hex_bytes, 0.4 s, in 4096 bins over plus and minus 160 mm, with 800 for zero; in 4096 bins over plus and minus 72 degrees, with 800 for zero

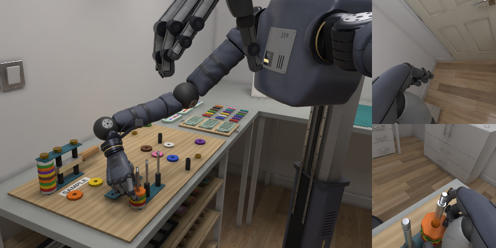R -118 523 805, 47 88 4, 9 0 -100, 36, tips 15 12 111, 15 82 113, 6 44 69, -10 40 61, -22 40 55. L 33 61 379, 0 100 0, 96 0 29, 96, tips 15 12 123, 21 -106 124, 4 -106 125, -13 -107 122, -28 -104 102. Camera 1423, 1 35 94, 100 -4 0

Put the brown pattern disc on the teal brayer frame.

8938066E9800800800A008008008008008008008007FF81B8017FD8187FC80A823800800800800800800000800800800800800800800800800800800800800800800
